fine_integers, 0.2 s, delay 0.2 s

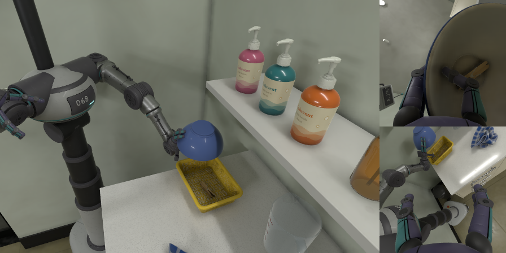R 204 -227 348, 58 45 -68, 27 -89 -37, 83, tips 0 -50 96, 8 49 97, -8 49 97. L 489 20 222, 47 -46 75, 83 52 -20, 0, tips 0 4 91, 8 -6 98, -8 -2 97. Camera 725 -502 658, -32 75 -58, 91 41 3
20385,-22673,34833,-25216,-1817,-9137,8320,0,-4983,9610,760,4899,9687,-760,4899,9687,48883,2026,22219,1722,7302,-10339,0,0,440,9131,760,-580,9754,-760,-191,9663

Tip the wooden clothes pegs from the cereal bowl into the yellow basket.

20269,-22808,34853,-25199,-1812,-9158,8320,0,-4982,9610,760,4898,9687,-760,4898,9687,48804,1747,23365,1936,7064,-10319,0,0,-1360,7984,760,1655,8318,-760,1810,8166
